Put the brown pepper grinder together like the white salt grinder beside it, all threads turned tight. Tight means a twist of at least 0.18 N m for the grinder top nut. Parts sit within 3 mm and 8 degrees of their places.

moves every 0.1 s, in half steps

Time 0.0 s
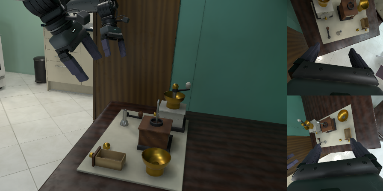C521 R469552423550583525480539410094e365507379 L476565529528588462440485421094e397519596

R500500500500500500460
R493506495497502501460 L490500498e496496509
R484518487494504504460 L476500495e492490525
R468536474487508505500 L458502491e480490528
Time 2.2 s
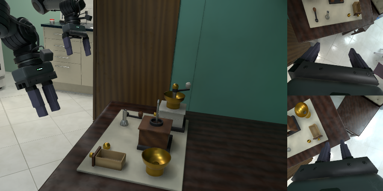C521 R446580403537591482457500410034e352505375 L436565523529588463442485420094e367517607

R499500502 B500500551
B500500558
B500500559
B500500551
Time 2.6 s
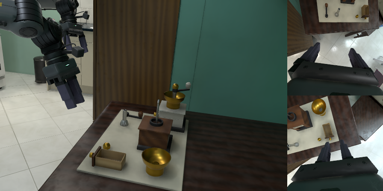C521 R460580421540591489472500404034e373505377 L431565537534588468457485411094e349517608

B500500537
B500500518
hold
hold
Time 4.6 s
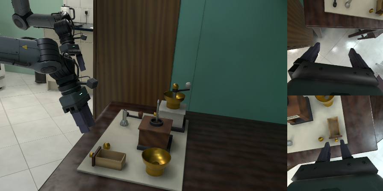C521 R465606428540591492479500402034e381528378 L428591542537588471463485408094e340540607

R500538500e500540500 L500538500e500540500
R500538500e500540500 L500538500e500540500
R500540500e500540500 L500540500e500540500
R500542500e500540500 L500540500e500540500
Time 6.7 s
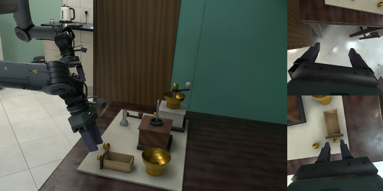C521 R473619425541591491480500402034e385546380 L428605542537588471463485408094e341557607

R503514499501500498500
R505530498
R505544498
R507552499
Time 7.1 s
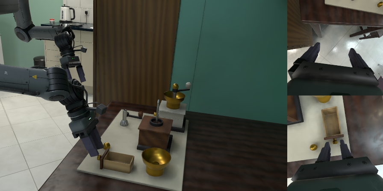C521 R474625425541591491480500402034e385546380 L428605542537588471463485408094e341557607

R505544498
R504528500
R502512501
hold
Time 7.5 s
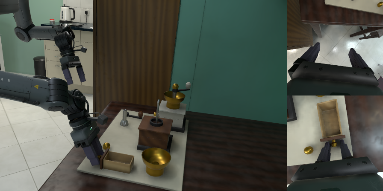C521 R475632425541591491480500402034e386547382 L428605542537588471463485408094e341557607

hold
R500500500500500500467
hold
hold
hold
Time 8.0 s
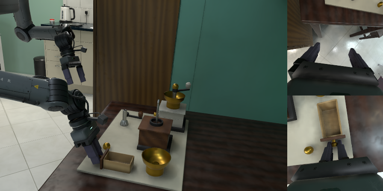C521 R475632425541591491480500402017e386547382 L428605542537588471463485408094e341557607

hold
hold
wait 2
R497488501
R494472504
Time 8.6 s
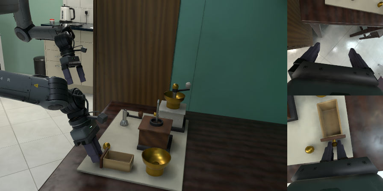C521 R474630425541591492480500402016e386547381 L428605542537588471463485408094e341557607

R482458517499502497500
R470452537499504497500
R473466565499504497500
R488480588499504497500
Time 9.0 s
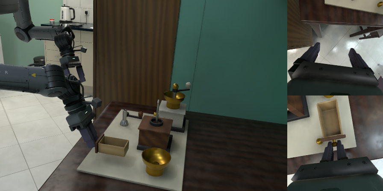C521 R469622435543590490477500403016e384548382 L428605542536588471463485408094e341557607

R498492599
R502498600501504498500
R503504597499504497500
R509508594499504497500
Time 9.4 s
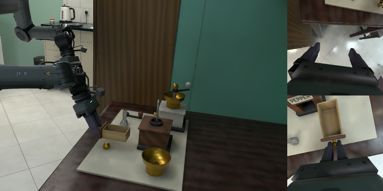C521 R470622457544589488474500403016e391555394 L428605542537588471463485408094e341557607

R524516583
R537526567501502498500
R535524540499502497500
R525516519
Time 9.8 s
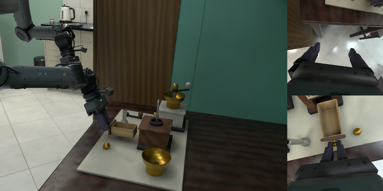C521 R477627470545588487473500404016e402557405 L428605542537588471463485408094e341557607

R510510506
R506504502
hold
hold
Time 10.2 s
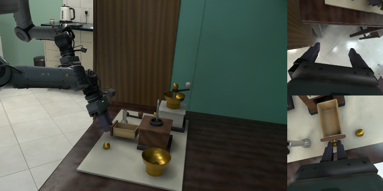C521 R478628470545588487473500404016e403557407 L428605542537588471463485408094e341557607

hold
R506504502500502500500
R513506505503504499500
R517506507
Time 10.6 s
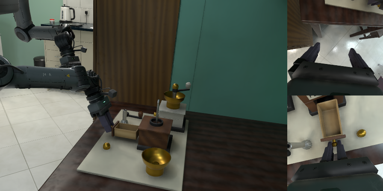C521 R480628471545588487471501404016e404557408 L428605542537588471463485408094e341557607

R516506504500500500500
R514506503
R514504503
R510502502
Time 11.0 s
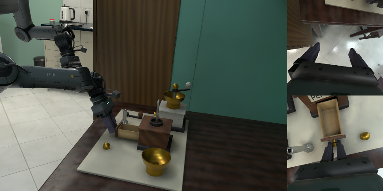C521 R483630472545588487471500404016e406557410 L428605542537588471463485408094e341557607

R506500500
R504500500
hold
hold
hold
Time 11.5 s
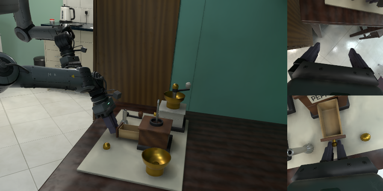C521 R483630472545588487471500404016e407557410 L428605542537588471463485408094e341557607

R507496494499496502500e493506501
R515492489500492504500e490506502
R528492484502492505500
R541492478501492507500
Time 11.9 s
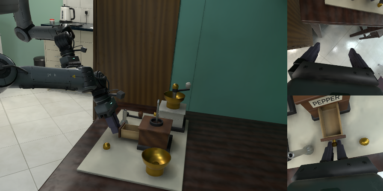C521 R487629469543590489475500403016e406557411 L428605542537588471463485408094e341557607

R556494480
R564496485
R559498488
R547500491
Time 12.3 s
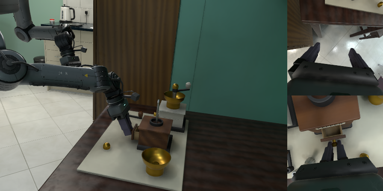C521 R499628466541591490477500403016e412555415 L428605542537588471463485408094e341557607

R532500491
R519500495
hold
hold
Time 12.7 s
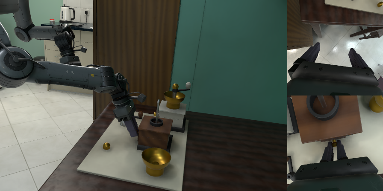C521 R504628465541591490477500403016e415554417 L428605542537588471463485408094e341557607

R503498499
hold
R502498501500500500517
hold
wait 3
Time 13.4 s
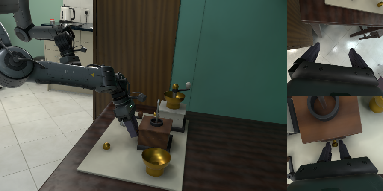C521 R504628465541591490478500403033e415554417 L428605542537588471463485408094e341557607

hold
R498500499
R491492501
R481482505500498500500
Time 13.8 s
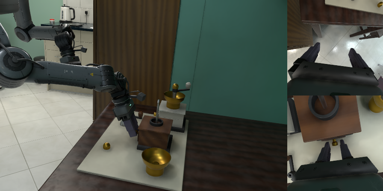C521 R503626465541591490478500403033e415554417 L428605542537588471463485408094e341557607

R468466519500486500500
R460454533500476500500
R463450552501470498500
R472452568500468500500
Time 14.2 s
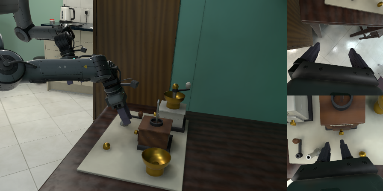C521 R495616474543590499496500400033e411556414 L428605542536588470463485408094e341557607

R481456583500468500500e505508535
R486460587500468500500e511506541
R487472579500468500500e515500537
R492486566500470500500e517496527
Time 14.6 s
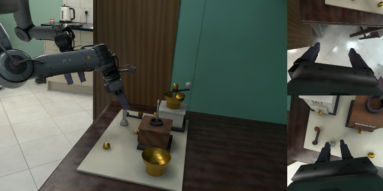C521 R492609492542590509521500402033e413556422 L428605542537588471463485408094e341557607

R497500540500480500500
R499508519500488500500
R500510506
R501506503500498500500
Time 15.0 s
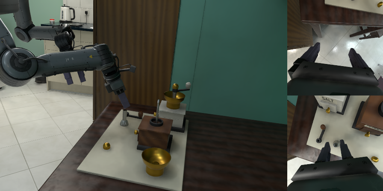C521 R492610496541590512528500404033e415555423 L428605542537588471463485408094e341557607

hold
hold
hold
R503516499
R504534500501498498500
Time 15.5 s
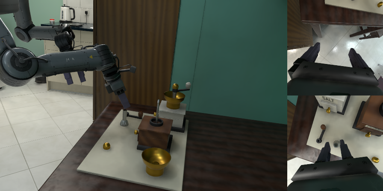C521 R492612496541590512529500404033e416555423 L428605542537588471463485408094e341557607

R508550501
R508558501
R507548503
R504532502
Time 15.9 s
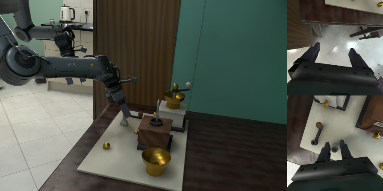C521 R494623496542590513530500404033e417554423 L428605542537588471463485408094e341557607

R502516501
hold
hold
R500498500502500501467
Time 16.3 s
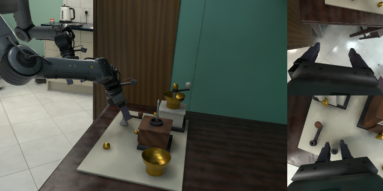C521 R494625497542590513530500404033e418554423 L428605542537588471463485408094e341557607

hold
hold
hold
hold
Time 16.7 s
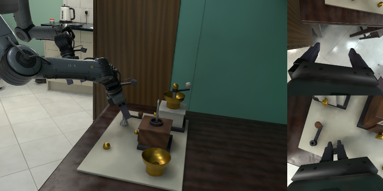C521 R494625496542590513530501404017e418554423 L428605542537588471463485408094e341557607

hold
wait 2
R500486500
R501466498500502500500
R512440487500506500500e496502498
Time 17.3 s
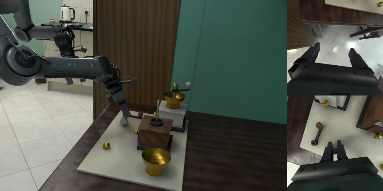C521 R494621496542590513529501404017e417554423 L428605542537588471463485408094e341557607

R526422474500510500500e498502504
R535414462500512500500
R542414457498512499500
R545416454498512499500
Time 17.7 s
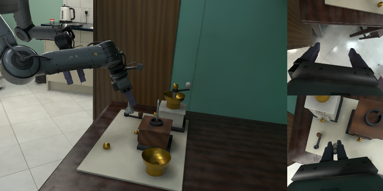C521 R501604489543590510521500402017e418553423 L428605542537588471463485408094e341557607

R546416452499512502500
R546416452499512502500
R546416452500512500500e524486547
R549420449500512500500e515492563
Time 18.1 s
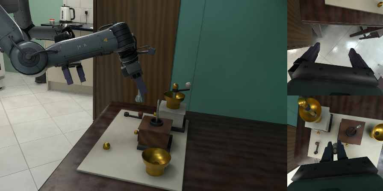C521 R511585478543590506513500401017e423550431 L428605542537588471463485408094e341557607

R551428445500512500500e515490563
R555452440497514501500e519484527
R557474435497514501500e523478486
R545492447498510499500e518480466
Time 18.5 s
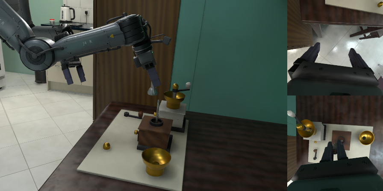C521 R522575465543590501503500400017e427547437 L428605542537588471463485408094e341556607

R528504468501506498500
R514508486
hold
R503498497
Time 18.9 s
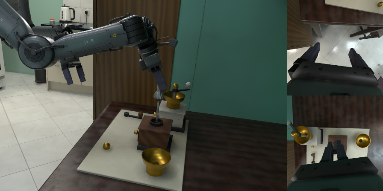C521 R526576461543590500500500400017e429545432 L428605542537588471463485408094e341556607

hold
hold
hold
R499504502
R499510502498500499500
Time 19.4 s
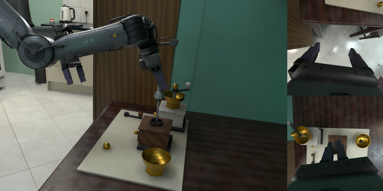C521 R526576461544590500500500400017e429545432 L428605542537588471463485408094e341556607

R500512500
R501508498
R501508498
R500510500
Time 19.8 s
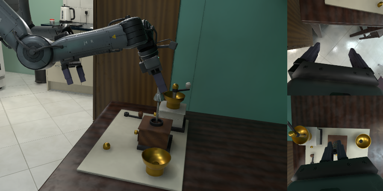C521 R526578461544590500500499400017e428545430 L428605542537588471463485408094e341556607

hold
hold
hold
R500516500
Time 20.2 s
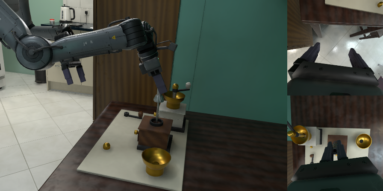C521 R526579461544590500500500400017e428545429 L428605542537588471463485408094e341556607

R500536500
R500558500
R500572500
R500576500
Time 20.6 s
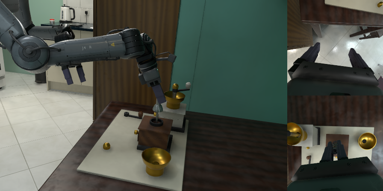C521 R526591461544590499500499400017e427546424 L428605542537588471463485408094e341556607

R500570500
R500550500
R500528500
R501512498
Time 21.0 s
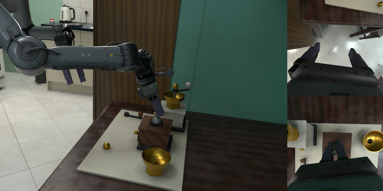C521 R526603461544590500500499400017e426546422 L428605542537588471463485408094e341556607

hold
hold
R500502500500500500516
hold
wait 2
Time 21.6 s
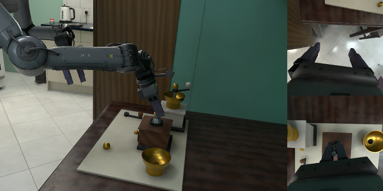C521 R526603461544590500500500400017e426546422 L428605542537588471463485408094e341556607

hold
R500500500
R497496501
R493484501e493510501
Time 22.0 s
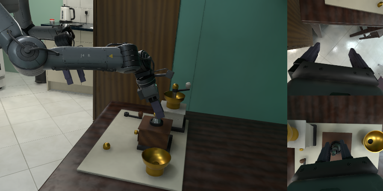C521 R526603461544590500500500400033e426546422 L428605542537588471463485408094e341556607

R487468501500502500500e490512504
R481440499504506502500e491512516
R482412492507512503490e496510535
R481406477510516506500e500512558
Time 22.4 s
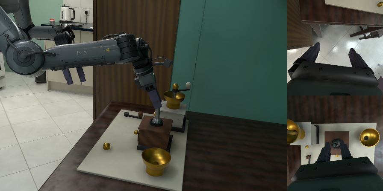C521 R523590460543590501496503400033e423549425 L428605542537588471463485408094e341557607

R479414461512518507500e500510578
R477450436510518506500e490514572
R476490412510518506500e478520547
R477528404510518508500e470524509
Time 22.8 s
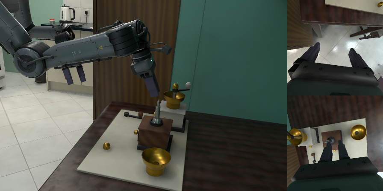C521 R518578447540592503482511402023e421553439 L428605542536588471463485408094e341557607

R484550407510516508500e473522471
R488562413508516506500
R490568418509516504500
R490570420509514504500
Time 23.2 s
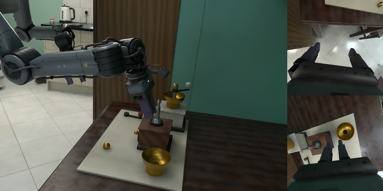C521 R515591428535593506470517406023e416556430 L428605542537588471463485408094e341557607

R492570421509514504500
R494572424509516504500
R496570431509516504500
R499556456507512503500
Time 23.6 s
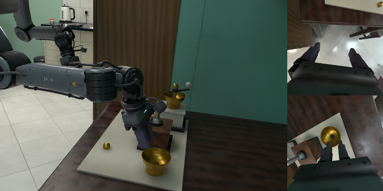C521 R513607411533594509459523412023e412556417 L428605542537588470463485408094e341557607

R503538482504506502500
R504520495502504501500
R503508499
R500504500
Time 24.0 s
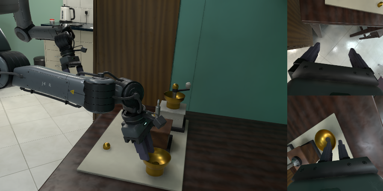C521 R514613408532594510455524414023e413555415 L428605542537588471463485408094e341557607

R500502500
hold
hold
R504510502
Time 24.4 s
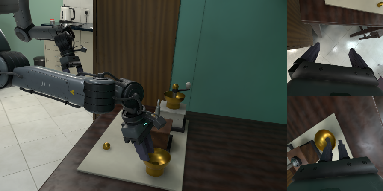C521 R514613408533594510455524414023e412555415 L428605542537588471463485408094e341557607

R507522503
R511534505e510494502
R514540503e512492503
R511536505e511492500
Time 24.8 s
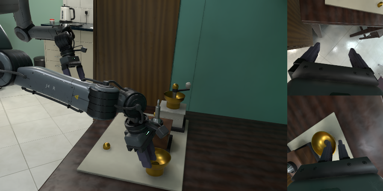C521 R516620409532594510455524414023e414553414 L428605542537588471463485408094e341556607

R508522501e509496499
R503510499
hold
hold
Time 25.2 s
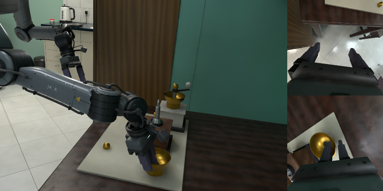C521 R517623409532594510455524414023e415553414 L428605542537588471463485408094e341557607

R500500500500500500477
hold
hold
hold
hold
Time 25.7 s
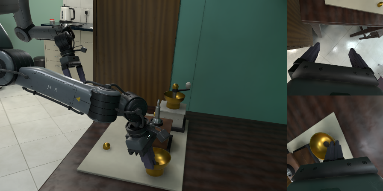C521 R517623409533594510455524414005e415553414 L428605542537588471463485408094e341557607

hold
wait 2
R500486500
R499466502500498500500
R501438507500494500500
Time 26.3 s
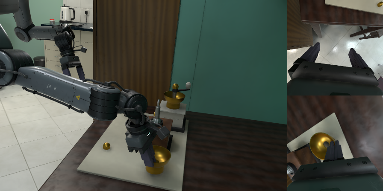C521 R517620409532594509456524413005e415553414 L428605542537588471463485408094e341557607

R504416512502492501500
R504404521502490501500
R504402532500488500500e529492545
R506406544500488500500
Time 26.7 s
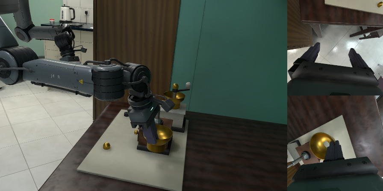C521 R517600414532594512463524410005e419552420 L428605542537588471463485408094e341557607

R508410555500490500500e540482575
R508414560500490500500e538480591
R507420568502488501500e533478598
R507428577502488501500e526474589
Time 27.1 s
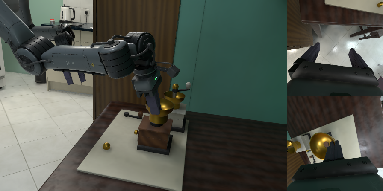C521 R519582426531594515470524408005e426548438 L428605542537588471463485408094e341557607

R510438582499488502500
R509458588499488502500
R509482588500490500500
R506500565501492498500
